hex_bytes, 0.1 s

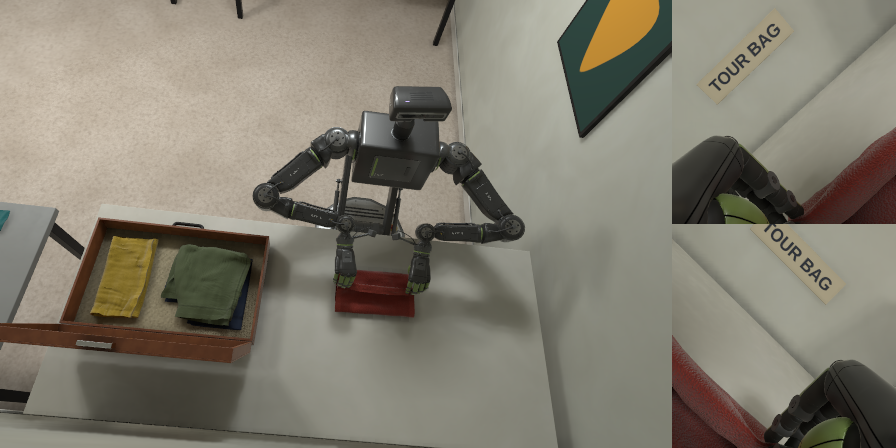R 184 1438 461, -4 90 -44, 11 -44 -89, 0, tips 15 38 125, 21 52 126, 2 49 126, -12 46 122, -28 49 109. L 418 1437 444, -2 90 -44, 17 44 88, 0, tips 16 -37 124, 22 -52 126, 4 -49 125, -12 -47 122, -28 -49 109. Base. Camera 1516, 9 90 44, 99 -10 0

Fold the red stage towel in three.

80F7A78147CA80D80AFFF80080080080080080080080080080080080080080080081785381E840811812FFF800800800800800800800800800800800800800800800800800800
